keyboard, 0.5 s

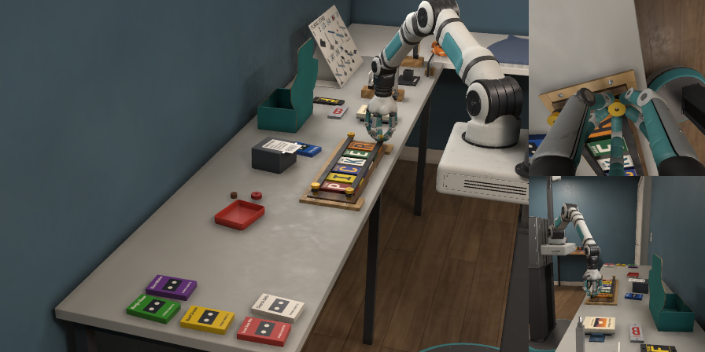R 396 1021 2552, 0 100 0, 2 0 -100, 25, tips 0 -20 147, 19 -6 147, 12 17 147, -13 17 146, -20 -6 147. Base. Camera 1078, 0 42 91, 100 1 0

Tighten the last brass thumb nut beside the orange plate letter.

> e26 x18 thumb 0 8 -4 index -11 4 -6 middle -7 -9 -6 ring 6 -9 -5 little 11 4 -6
